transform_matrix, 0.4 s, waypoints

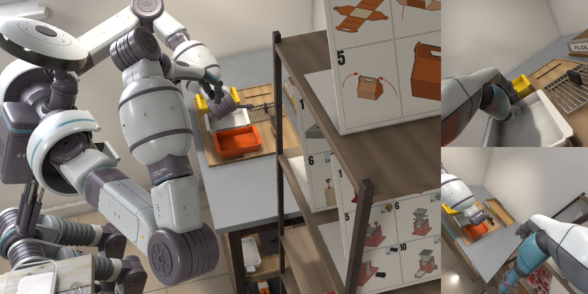R 383 -342 1305, 0 0 -100, 100 0 0, 119, tips 21 -14 152, 30 130 154, 6 130 155. L 689 36 906, 14 32 -94, -39 -85 -35, 5, tips 21 -46 153, 33 -72 155, 9 -71 155. Base. Camera -13 -1246 2038, 34 66 -67, 84 -54 -10
right matrix: 0.001 1.000 0.000 0.383 1.000 -0.001 -0.002 -0.342 -0.002 0.000 -1.000 1.305; gripper: 0.119; thumb: 0.021 -0.014 0.152; index: 0.030 0.130 0.154; middle: 0.006 0.130 0.155
left matrix: 0.908 -0.394 0.144 0.689 -0.419 -0.851 0.316 0.036 -0.002 -0.347 -0.938 0.906; gripper: 0.005; thumb: 0.021 -0.046 0.153; index: 0.033 -0.072 0.155; middle: 0.009 -0.071 0.155
base: 0.000 0.000 0.000

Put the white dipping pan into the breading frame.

left matrix: 0.908 -0.394 0.145 0.689 -0.420 -0.851 0.315 0.037 -0.001 -0.347 -0.938 0.902; gripper: 0.000; thumb: 0.021 -0.049 0.154; index: 0.033 -0.069 0.155; middle: 0.009 -0.066 0.155
